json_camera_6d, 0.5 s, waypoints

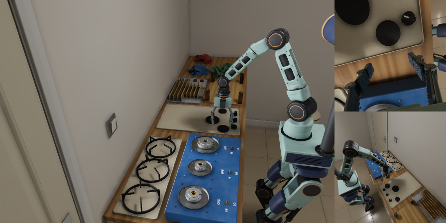R 331 66 1679, 5 86 51, 97 7 -22, 90. Base. Camera 1886, -5 -86 -51
{"arm": {"position": [0.331, 0.066, 1.679], "rotation": [0.224, -0.503, 0.835, 0.974, 0.074, -0.216], "gripper": 0.090}, "base": [0.000, 0.000, 0.000]}

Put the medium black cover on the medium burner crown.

{"arm": {"position": [0.359, 0.071, 1.750], "rotation": [0.489, -0.468, 0.736, 0.871, 0.219, -0.440], "gripper": 0.090}, "base": [0.000, 0.000, 0.000]}
